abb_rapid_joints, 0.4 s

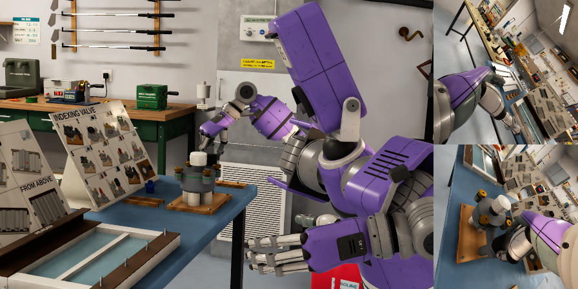R joints 145 136 -67 107 102 -95 -42, 163 -586 1008, 4 -21 -98, 98 18 0, 22, tips 16 22 124, 17 74 125, 6 45 63, -10 43 55. L joints -7 61 66 133 107 -46 74, 421 284 1081, 33 -93 -18, -92 -36 17, 96, tips 15 12 123, 21 -106 124, 4 -106 125, -13 -107 122. Torso joints 316. Base. Camera 853 1019 1373, -40 -90 -18, -92 40 3
T_ROB_R: MoveAbsJ [144.8,136.0,-67.0,106.6,102.1,-94.8,-42.0], vmax, fine, tool0;
T_ROB_R: g_MoveTo 22.2;
T_ROB_R: Set_thumb [16.4,22.1,124.0];
T_ROB_R: Set_index [17.0,73.7,125.5];
T_ROB_R: Set_middle [6.2,44.8,62.7];
T_ROB_R: Set_ring [-10.1,43.2,55.3];
T_ROB_L: MoveAbsJ [-7.1,61.0,66.0,132.8,107.3,-46.2,74.1], vmax, fine, tool0;
T_ROB_L: g_MoveTo 96.0;
T_ROB_L: Set_thumb [15.0,12.0,123.1];
T_ROB_L: Set_index [21.1,-105.6,124.2];
T_ROB_L: Set_middle [4.0,-106.2,125.3];
T_ROB_L: Set_ring [-12.6,-106.9,121.5];
Set_torso [316.3];
Set_base [0.0,0.0,0.0];

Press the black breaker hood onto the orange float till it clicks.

T_ROB_R: MoveAbsJ [145.5,137.0,-69.2,107.1,101.5,-93.6,-42.9], vmax, fine, tool0;
T_ROB_R: g_MoveTo 7.5;
T_ROB_R: Set_thumb [20.9,49.1,115.9];
T_ROB_R: Set_index [19.2,45.7,117.1];
T_ROB_R: Set_ring [-10.0,42.8,55.6];
T_ROB_L: MoveAbsJ [-7.2,61.2,66.0,132.9,107.0,-46.1,74.4], vmax, fine, tool0;
